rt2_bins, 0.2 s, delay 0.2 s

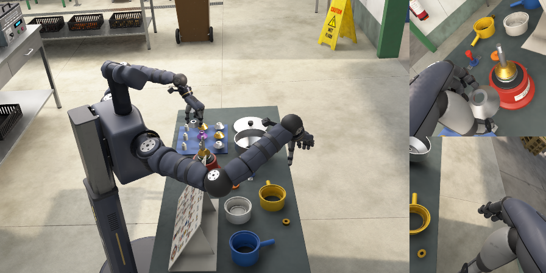R 537 -480 364, 0 0 -100, 87 50 0, 96, tips 15 -12 123, 21 106 124, 4 106 125, -13 107 122, -28 104 102. L 427 156 218, -22 -13 -97, -48 88 -1, 37, tips 16 -11 125, 15 -83 126, 6 -44 68, -10 -41 61, -21 -40 55. Base. Camera -337 -1480 1336, 37 74 -55, 87 -49 -7

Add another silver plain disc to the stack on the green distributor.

0 128 128 128 128 128 128 0 128 128 128 128 128 128 128 128 128 128 128 128 128 128 128 122 93 133 128 128 128 196 128 128 128 128 128 128 128 128 128 128 128 128 128 128 128 128 128 128
